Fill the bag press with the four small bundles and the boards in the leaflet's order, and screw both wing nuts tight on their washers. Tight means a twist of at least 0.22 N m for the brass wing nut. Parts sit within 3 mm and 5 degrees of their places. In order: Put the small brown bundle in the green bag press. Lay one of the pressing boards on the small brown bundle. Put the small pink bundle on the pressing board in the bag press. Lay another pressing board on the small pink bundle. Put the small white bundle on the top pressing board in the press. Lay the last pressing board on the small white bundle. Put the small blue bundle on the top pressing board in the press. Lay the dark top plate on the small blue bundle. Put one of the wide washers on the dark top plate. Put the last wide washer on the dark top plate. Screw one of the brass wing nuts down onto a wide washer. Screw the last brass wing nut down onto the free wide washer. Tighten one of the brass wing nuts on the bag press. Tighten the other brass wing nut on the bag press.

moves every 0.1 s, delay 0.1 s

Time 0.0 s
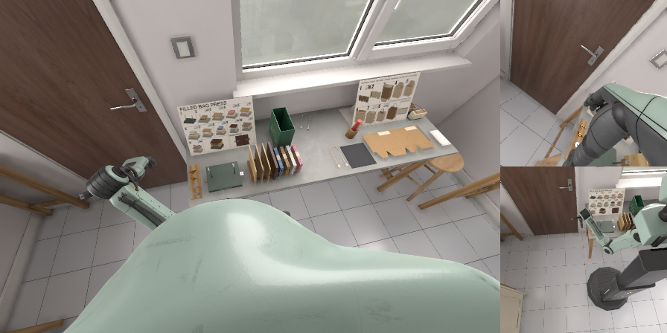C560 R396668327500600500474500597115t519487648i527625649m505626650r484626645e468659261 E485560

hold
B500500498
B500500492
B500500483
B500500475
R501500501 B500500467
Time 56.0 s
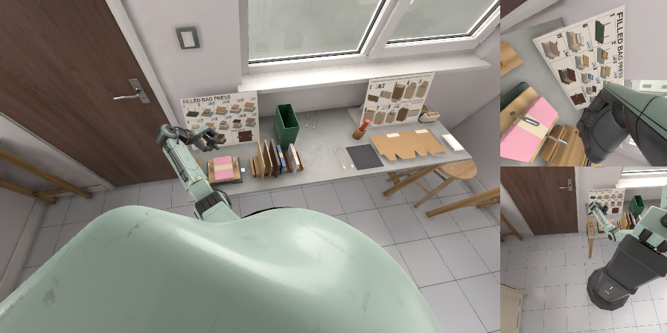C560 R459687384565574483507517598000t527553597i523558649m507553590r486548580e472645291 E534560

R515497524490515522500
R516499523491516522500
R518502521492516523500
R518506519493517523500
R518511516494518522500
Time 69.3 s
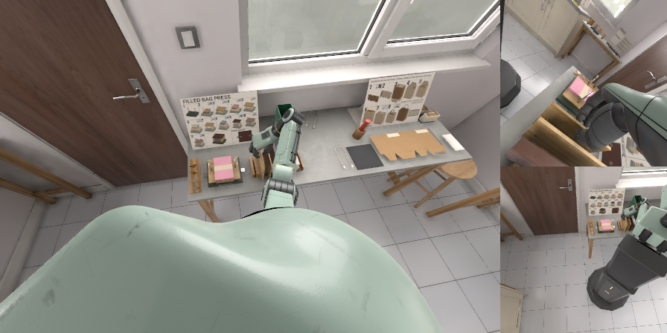C560 R514699382499599510401501483014t520540649i531572650m508573650r486548580e523643303 E534560

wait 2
Rt500504500i500497500m500497500
Rt500506500i500495500m500495500
Ri500495500m500495500
Rt500505500i500495500m500495500
Rt500500499m500495500
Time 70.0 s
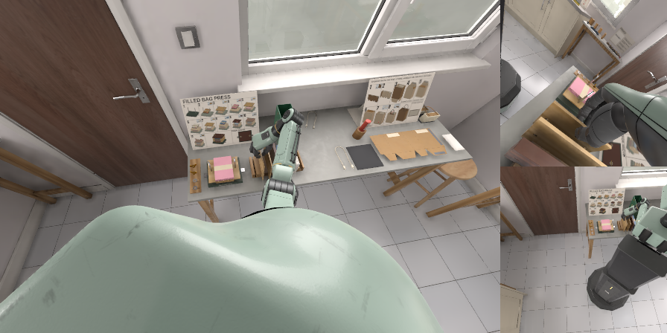C560 R514699382499599510401501483005t520545649i531568650m508569650r486548580e523643303 E534560

Rt500504499i500498499m500499499
Rt501512496i499496498m500497498r500500497
Rt502520493i498493497m500494496r500500496
Rt502520493i498491497m499492496
Rr500500497
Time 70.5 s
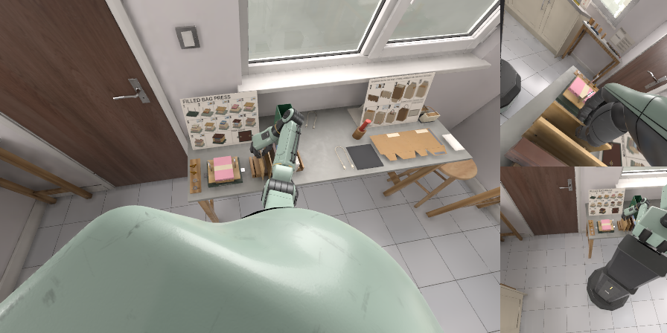C560 R514699382499599510401501483002t520546648i531567650m508567650r486549577e523643303 E534560

Rr500500497
Ri498490496m500491496r500500497
Rr500501497
Rr500501497
hold
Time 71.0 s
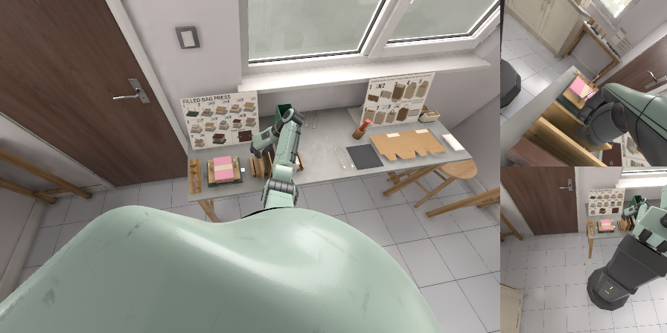C560 R514699382499599510401501483001t520547648i531566650m508567650r486549573e523643303 E534560

R501495499501500501500m499492496r500501497
R501486497503500501500
R499477494506499500500
R495471492510497499500r500501498
R489475491512494496500
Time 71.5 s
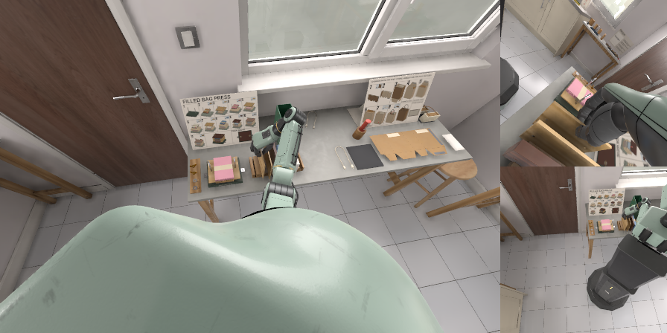C560 R513692380498598517402501482001t520547648i531566650m508567650r486550569e522647297 E534560

R480487490514490491500
R474495489515487488500
R473498489516486488500
R474498489516486488500
R474498489515486487500
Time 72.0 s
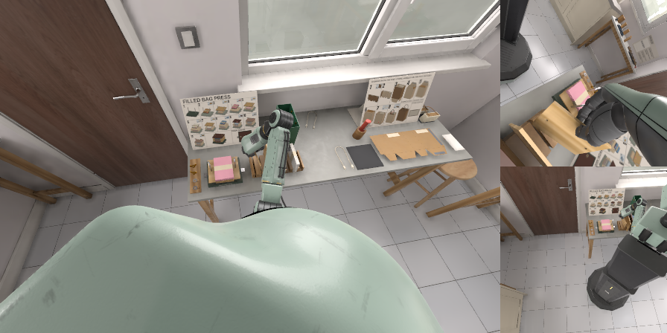C560 R504686376508590543408523467001t520547648i531566650m508567650r486551567e514654286 E534560

R475499489515486487500
R476500489516486488500
R477501488516487488500
R479502487516487488500
R481503486516487488500
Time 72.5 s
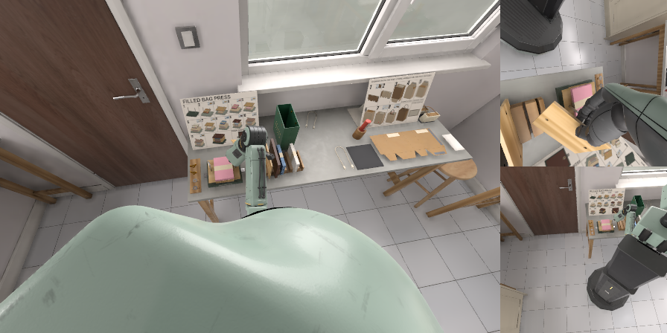C560 R490685371513570570428555457001t520547648i531566650m508567650r486551567e506661270 E534560

R482504486517487488500
R482505486517487487500
R484506485517487488500
R485507485517486488500
R486508485517487488500
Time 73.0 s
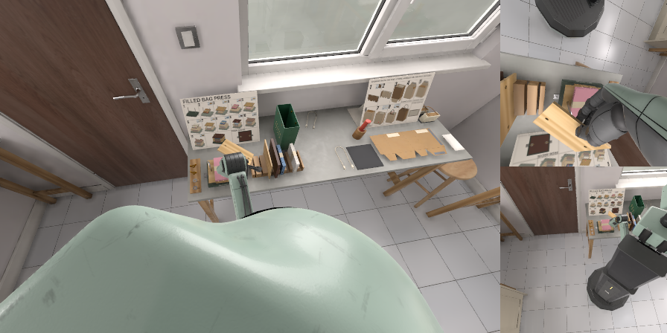C560 R480686365506542591455582465001t520547648i531566650m508567650r486551567e506665247 E534560

R486508486517487488500
R486510487517487488500
R486513490516487488500
R487516492516486488500
R489517494515487489500
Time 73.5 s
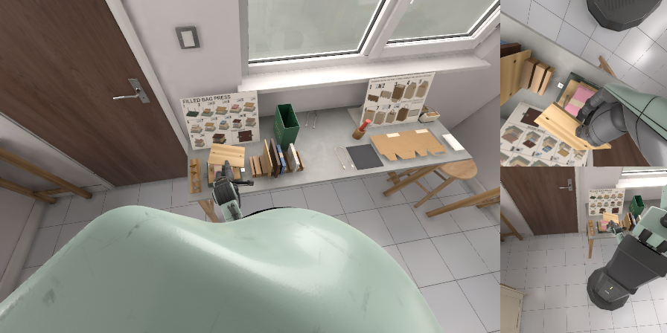C560 R471690358488512599484598486001t520546649i531566650m508567649r486551567e513664229 E534560

R492517496512490491500
R495514498507494494500
R498510499503497498500
R500505500
hold
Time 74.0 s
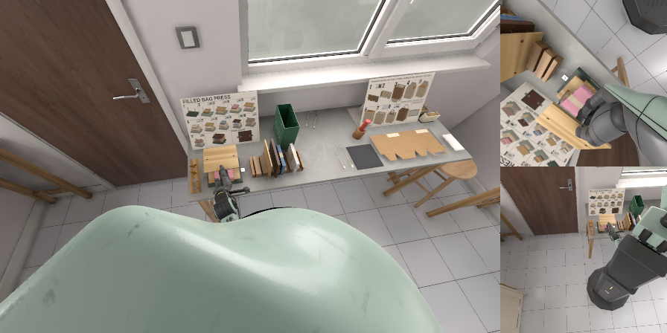C560 R466696356473496596499600503001t520546649i531566650m508567649r486551567e517663223 E534560

hold
R500500500
hold
hold
R500503501501500500500
R500506501502500501500
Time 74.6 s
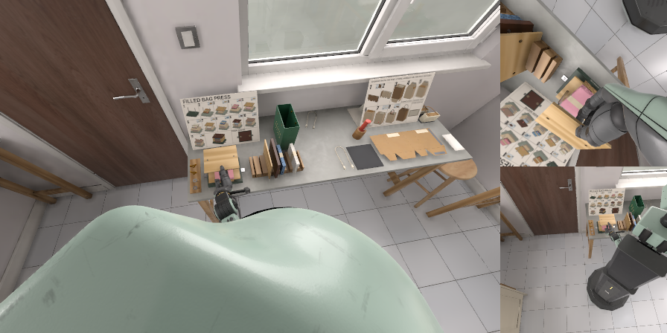C560 R467697356473496596498600503001t520546649i531566650m508567649r486551567e517663223 E534560

R500507501503500502500
R500507500
R500506500501500501500
R500506500501500500500
R500506500
